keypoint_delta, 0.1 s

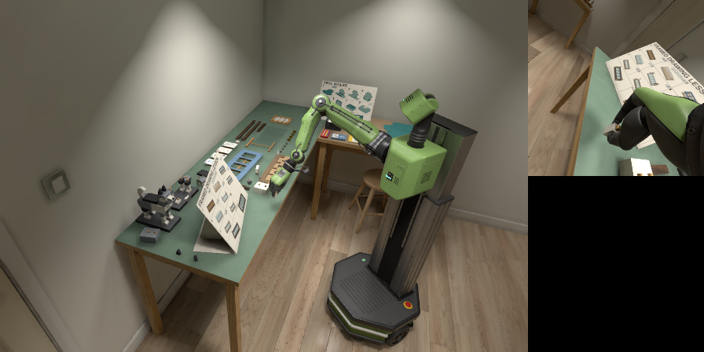R 75 1009 1305, -24 97 4, -68 -14 -72, 4, tips 15 33 124, 16 59 126, 7 44 66, -10 41 57. Base. Camera 1072, 1 57 82, 100 -2 0

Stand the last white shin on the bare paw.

R501498500495499496501500502t501511497i502489497m500500498r500500500 B500500500
